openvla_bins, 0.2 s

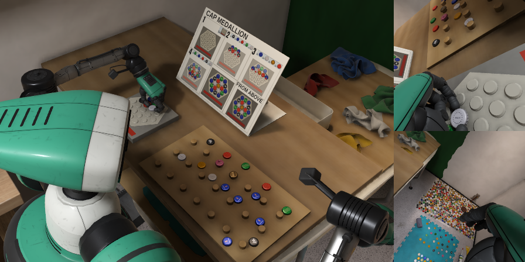R 296 206 775, 0 71 70, 82 -40 41, 96, tips 15 -12 123, 21 106 124, 4 106 125, -13 107 122, -28 104 102. L -160 -78 1546, -2 71 71, -79 -44 42, 12, tips 16 -27 107, 18 -65 108, 6 -44 66, -10 -41 59, -22 -41 54. Base. Camera 1914, 0 -71 -70

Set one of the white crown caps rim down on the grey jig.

128 128 128 128 128 128 255 128 128 128 128 128 128 128 128 128 128 128 128 128 128 128 128 127 127 128 128 128 30 128 130 129 128 124 129 128 128 128 128 128 128 128 128 128 128 128 128
